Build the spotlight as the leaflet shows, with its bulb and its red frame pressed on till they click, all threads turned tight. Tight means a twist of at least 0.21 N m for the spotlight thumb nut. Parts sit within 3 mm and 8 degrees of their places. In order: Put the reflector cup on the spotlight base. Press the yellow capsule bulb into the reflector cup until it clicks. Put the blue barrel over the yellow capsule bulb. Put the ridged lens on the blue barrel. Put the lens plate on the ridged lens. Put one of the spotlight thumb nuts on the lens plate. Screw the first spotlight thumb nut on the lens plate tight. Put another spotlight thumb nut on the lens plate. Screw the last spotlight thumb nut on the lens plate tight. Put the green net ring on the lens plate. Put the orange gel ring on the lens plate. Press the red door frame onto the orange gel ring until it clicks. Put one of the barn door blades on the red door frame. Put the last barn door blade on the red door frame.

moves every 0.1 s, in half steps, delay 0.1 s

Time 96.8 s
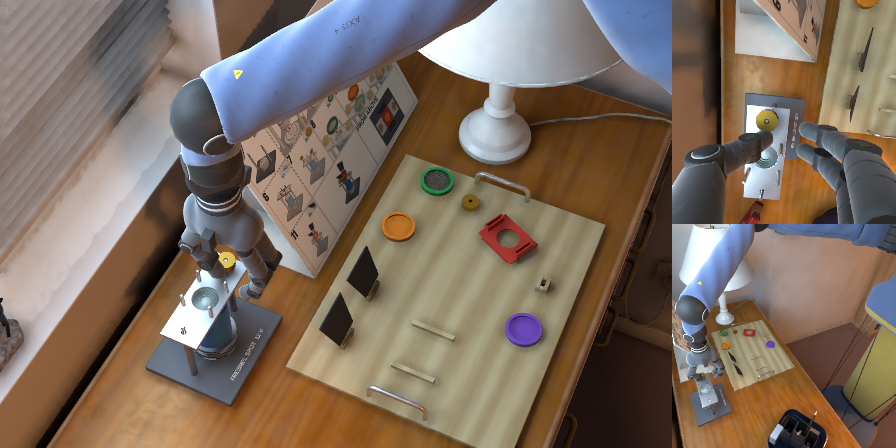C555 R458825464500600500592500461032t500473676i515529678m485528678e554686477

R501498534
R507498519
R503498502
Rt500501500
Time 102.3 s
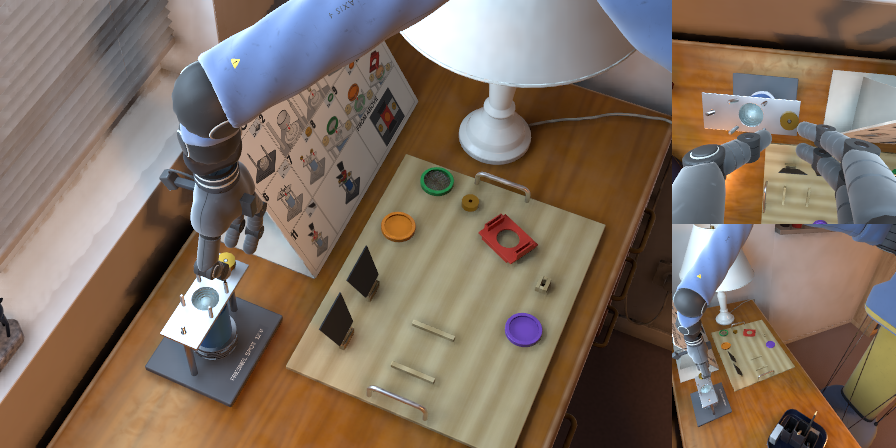C555 R459819468501600500541500591032t500472676i515527678m485527678e551671472

R490496508502412501500e485514490
R493496507502430501500e494528501
R497498505500454500500
R499498502500474500500
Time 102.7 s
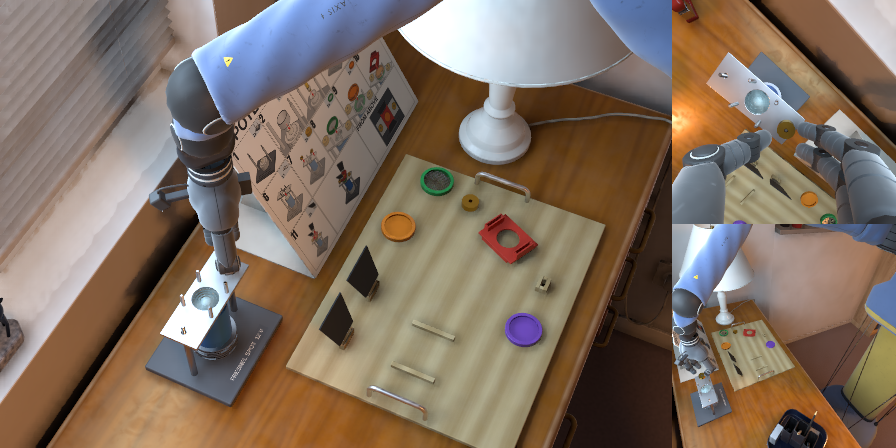C555 R456818471500600500479500598032t500472676i515527678m485527678e549670470

hold
hold
hold
R501496498
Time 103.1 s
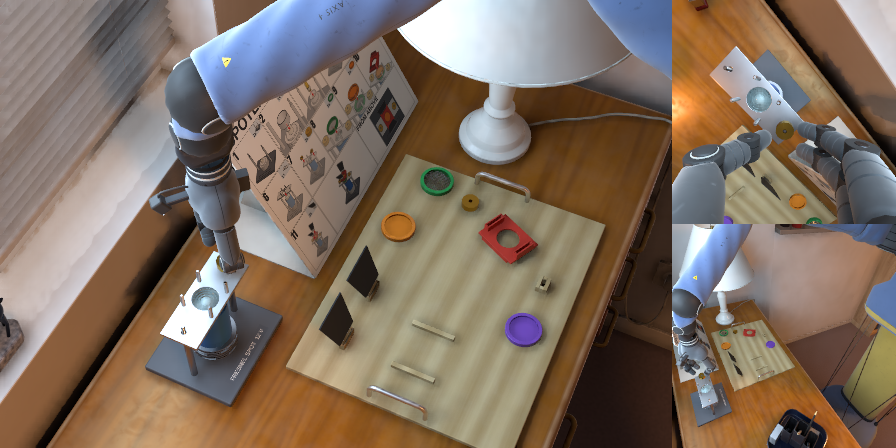C555 R456818471500600500468500595032t500472676i515527678m485527678e548670470

hold
hold
R499498497
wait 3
R501504498
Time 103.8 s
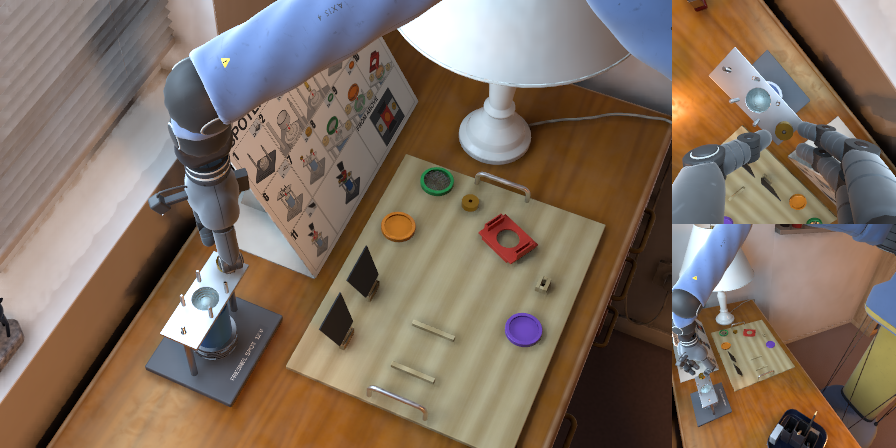C555 R456819471500600500468500595032t500472676i515527678m485527678e548670469

R504512498
R504520498
R502522497
R501520496
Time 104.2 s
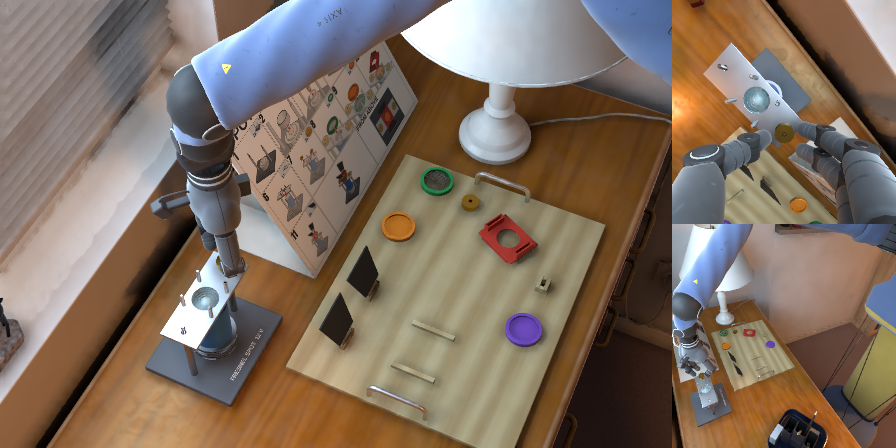C555 R456822471501600500468500595032t500472676i515527678m485527678e547672469

R502514494t500503501i500495500m500495500
R503506495501500503500t500511501i500488500m500487500
hold
Rt500503499i500497499m500496499
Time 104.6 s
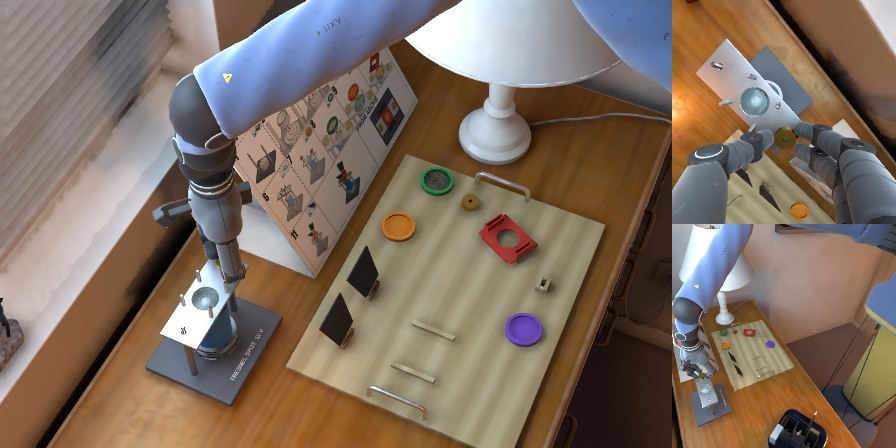C555 R456825471500600500468500595021t500477677i515521679m485520679e547674469

Rt500509495i500492496m500494496
Rt500517492i500486494m500488494
R501496496500502500500t500520491i500484494m500486494
R502494497500510500500t500520491i500484494m500486495
